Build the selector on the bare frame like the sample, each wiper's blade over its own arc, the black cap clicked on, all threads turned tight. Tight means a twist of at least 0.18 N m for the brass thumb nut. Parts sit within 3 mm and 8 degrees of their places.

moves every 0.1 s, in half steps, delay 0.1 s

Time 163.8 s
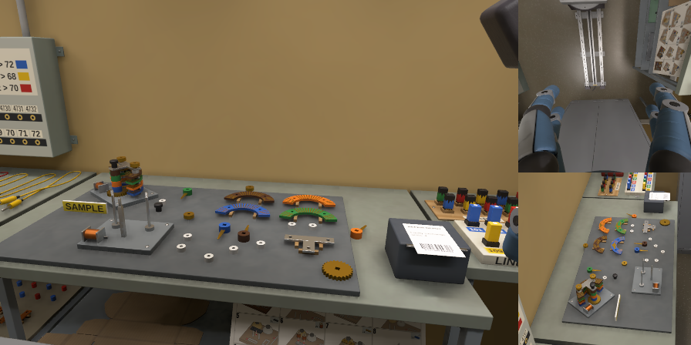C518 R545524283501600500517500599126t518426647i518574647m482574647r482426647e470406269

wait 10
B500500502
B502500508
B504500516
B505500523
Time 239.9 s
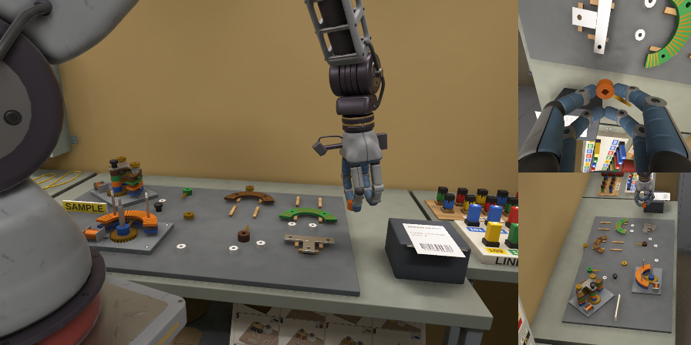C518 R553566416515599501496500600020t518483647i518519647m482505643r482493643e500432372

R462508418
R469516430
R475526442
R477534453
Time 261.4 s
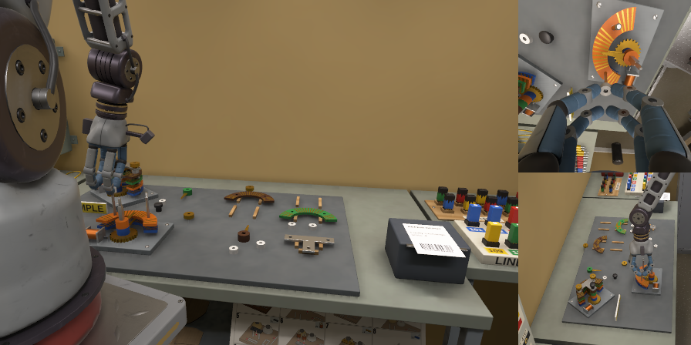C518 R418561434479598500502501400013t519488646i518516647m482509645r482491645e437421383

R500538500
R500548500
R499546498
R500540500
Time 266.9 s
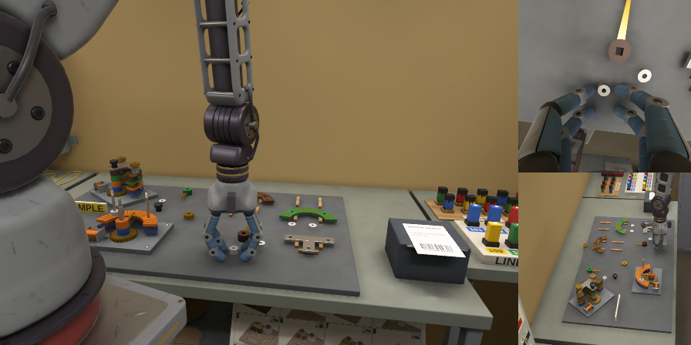C518 R490586407500600500600500502027t519479647i518522647m482521647r482479647e480432387

Rt500505500i500495500
Rt500505500i500495500m500494500r500505500
Rt500504500i500495500m500496500r500505500
Rt500502499i500496499m500496499r500503499
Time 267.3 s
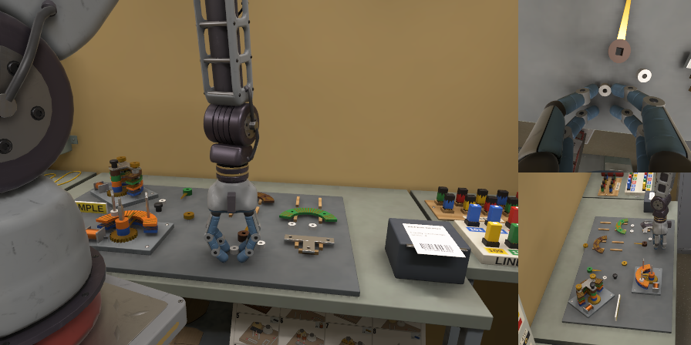C518 R490586407500600500600500502016t519485647i518517647m482515647r482484647e480432387

Rt500505498i500491497m500492497r500507497
Rt500508497i500487495m500489495r500510496
Ri500489496
Rt500509497i500489496m500494498r500506498
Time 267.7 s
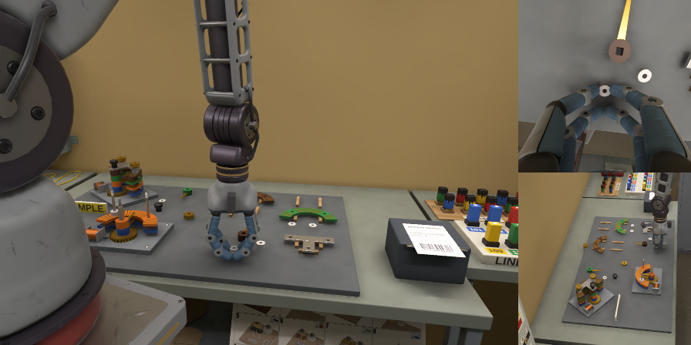C518 R490586407500600500600500502012t519486646i518515646m482506644r482492644e480432387

hold
hold
R500472500i500488496
R498446501502498499500
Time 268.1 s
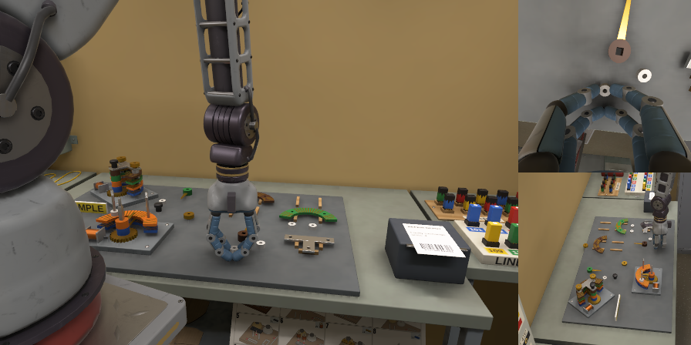C518 R490584407500600500600500502012t519487646i518515646m482505644r482493644e479431386

R484440508502488499500
R464452518500474500500
R442456528498454501500t500507497i500489496m500497499r500503499
R426460536498436501500i500490496m500498499
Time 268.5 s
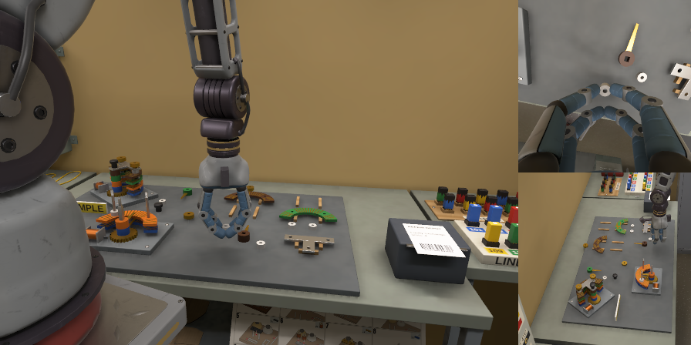C518 R484574409500600500599500516012t519487646i518515647m482505644r482493644e473424380

R418460538500428500500r500502499
R418460538501428502500t500506497
R419462540501428502500
R419464540498428501500t500507498i500489496m500497499r500504499
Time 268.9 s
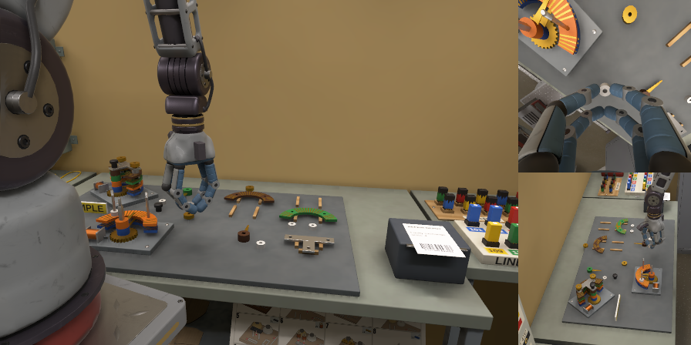C518 R467565418500600500577499564012t519486646i518515646m482506644r482492644e459418378

R422470538498432501500t499508497m500496498r500504498
R428480536501442502500i500489496
R442492528501460502500
R456500521500478500500t500508497
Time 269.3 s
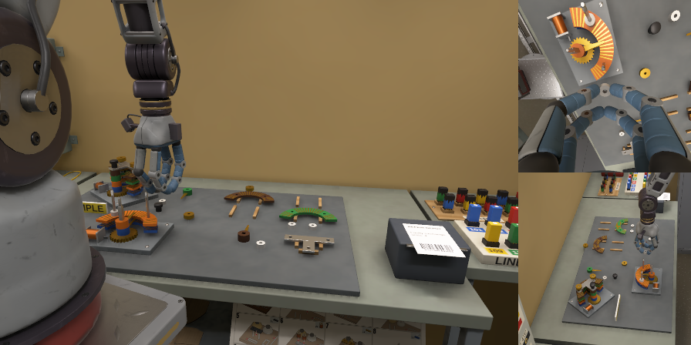C518 R449559427501600500537500593012t518487646i518515646m482505644r482493644e447417377

R475502513500490500500
R487500506
R496500500499500503500
hold
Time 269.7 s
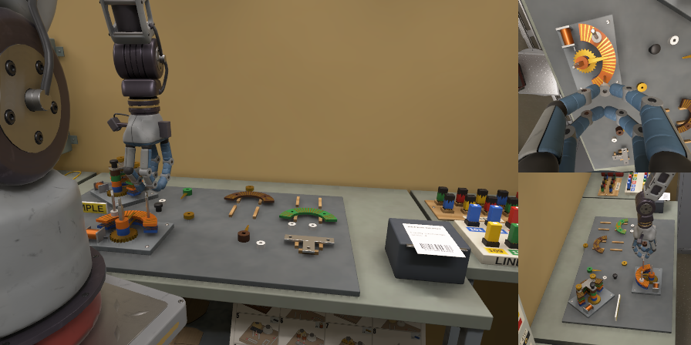C518 R445560428500600500532500595012t518487646i518515646m482505644r482492644e445417378

hold
hold
R502504499
R502508499
R500510500
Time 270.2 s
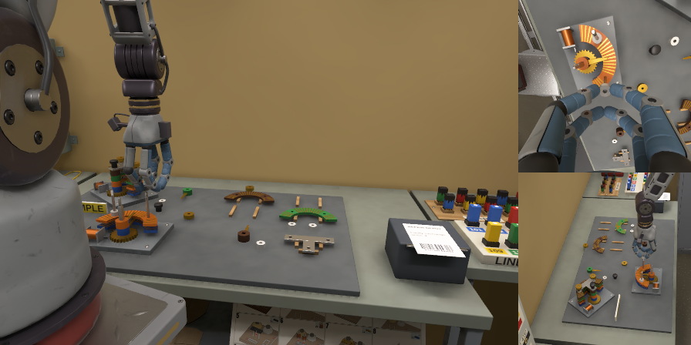C518 R445560428500600500532500595012t518487646i518515646m482505644r482492644e445418379

R500510500
R500508500
R500508500
R500508500
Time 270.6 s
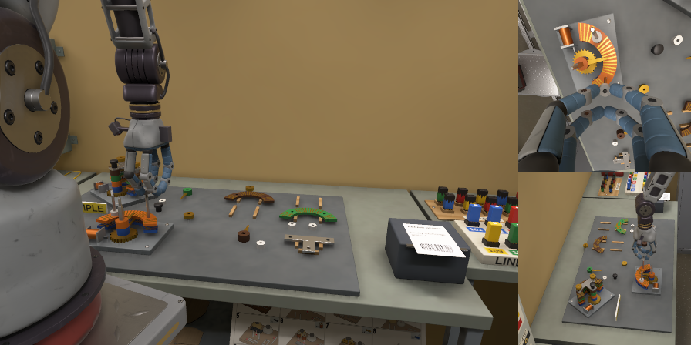C518 R445562428500600500532500595012t518487646i518515646m482505644r482492644e445419381

hold
hold
hold
R500518500
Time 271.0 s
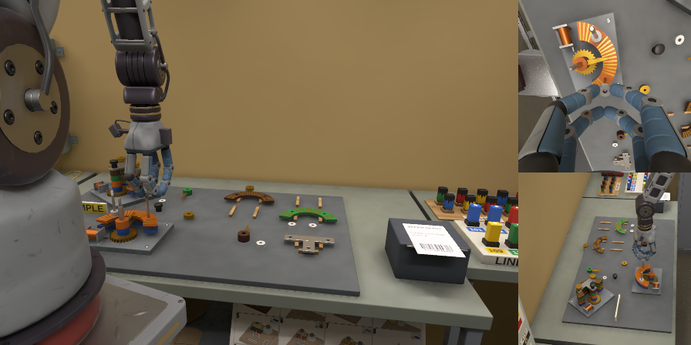C518 R445563428500600500532500595012t518487646i518515646m482505644r482492644e445419381

R500538500
R500548500i499488496
R500546500i499488496
R500538500i499488496
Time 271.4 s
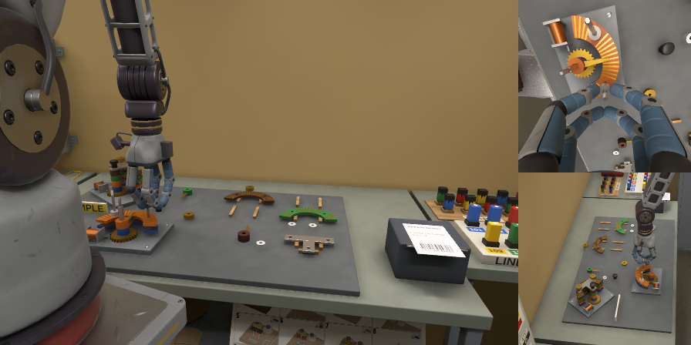C518 R445571428500600500532500595012t518487646i518515647m482505644r482492644e445423386

R500528500502500499500t500506498i499491497m500497499r500503499
R502514499t500502499i500497499m500499500r500501500
R500504500t500499500i500501500m500501500r500499500
hold
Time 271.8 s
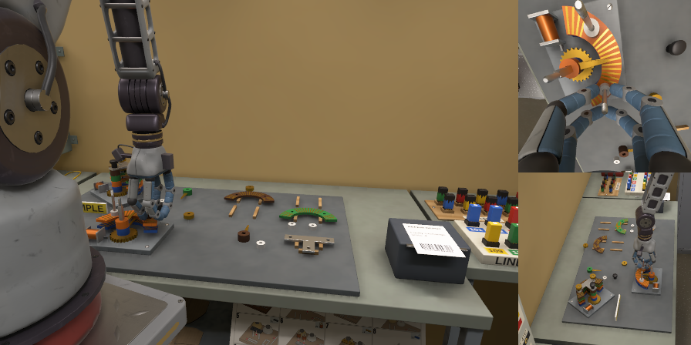C518 R446576428500600500532500595013t518486647i518515647m482506644r482492644e445427390

Rt500499500i500501500m500501500r500499500
Rm500501500r500499500
Rt500497500i500503500m500503500r500497500
Rt500495500i500506500m500509501r500493501
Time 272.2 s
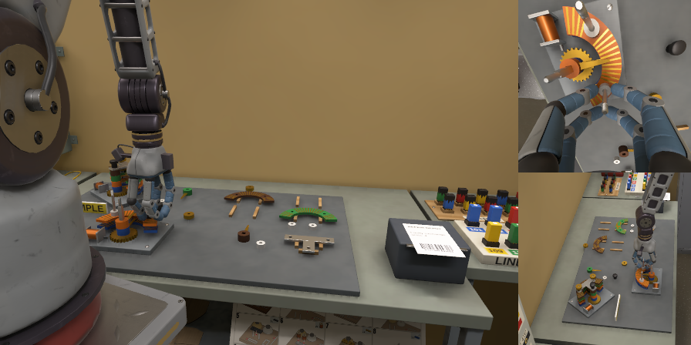C518 R445576428500600500532500595016t518484647i518517647m482507644r482491644e445427390

Rm500511502r500492502
Ri500503500m500509502r500493502
Rm500506502r500495502
Ri500499500
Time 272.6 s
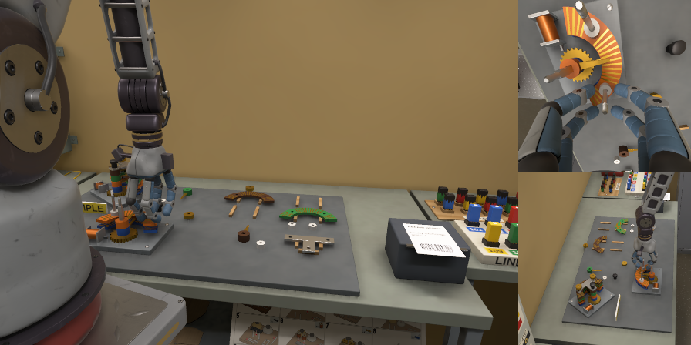C518 R445576428500600500532500595026t518480647i518522647m482518646r482482646e445427390

hold
Rm500501500r500499500
Ri500499500r500499500
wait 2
R501500502
R502496503t500499500i500501500m500502500r500498500
R501472502t500495500i500505500m500505500r500495500
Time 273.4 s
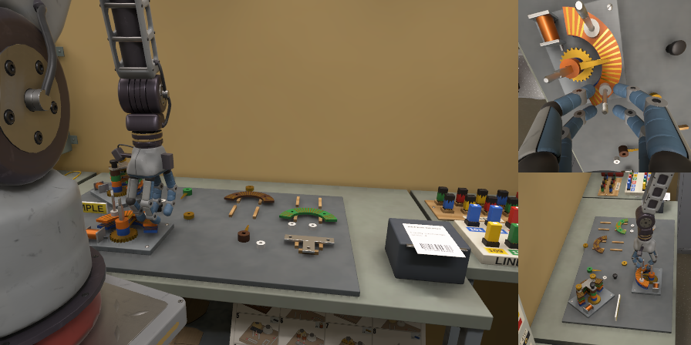C518 R446576429500600500532500595025t518480647i518521647m482520647r482480647e445427390

R501444502t500492500i500508500m500508500r500492500
R500428500
R504428502
R519448507
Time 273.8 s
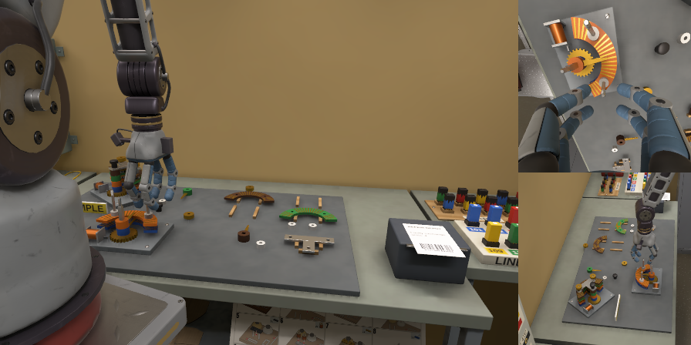C518 R446564429500600500532500595040t518472647i518528647m482527647r482473647e445418380

R543476515498498501500
R574502524498496501500
R600518531500494500500
R616528537500494500500
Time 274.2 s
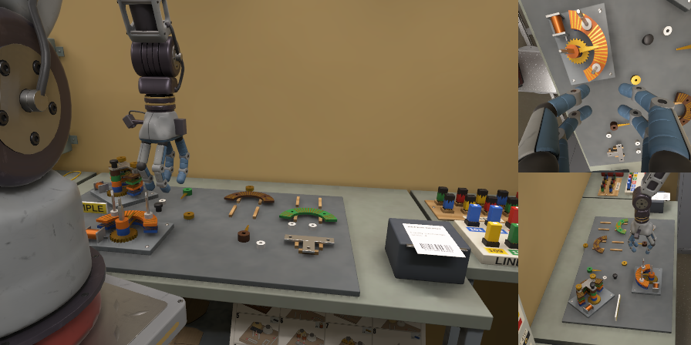C518 R458560432500600500530500595041t518471647i518528647m482528647r482472647e454420381

R619532538500494500500
R622532538502492499500
R622530538502492499500
R622530538501492497500
